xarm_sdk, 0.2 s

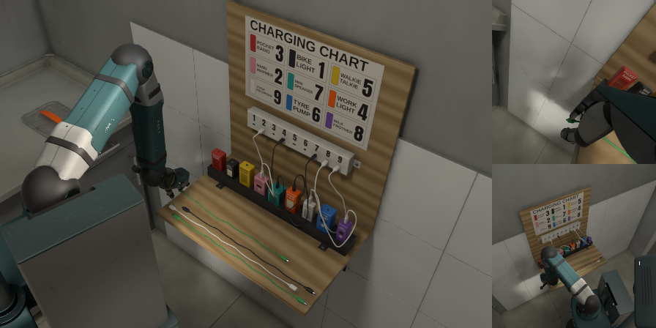R 287 -392 840, 19 4 -98, 22 -98 1, 12, tips 15 28 124, 15 66 125, 6 44 75. Base. Camera -750 114 1989, 59 -45 -67, -61 -79 0
arm.set_servo_cartesian([286.7, -392.0, 839.6, 179.7, -11.3, 12.5])
arm.set_gripper_position(105)
arm.move_thumb(15.2, 27.9, 124.3)
arm.move_index(14.9, 65.7, 125.2)
arm.move_middle(6.2, 43.9, 75.2)
base.move(0.0, 0.0, 0.0)

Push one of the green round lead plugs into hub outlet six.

arm.set_servo_cartesian([288.1, -391.6, 841.2, 179.7, -11.2, 12.4])
arm.set_gripper_position(109)
arm.move_thumb(15.3, 27.5, 124.4)
arm.move_index(14.6, 65.9, 125.2)
arm.move_middle(6.2, 43.9, 74.2)
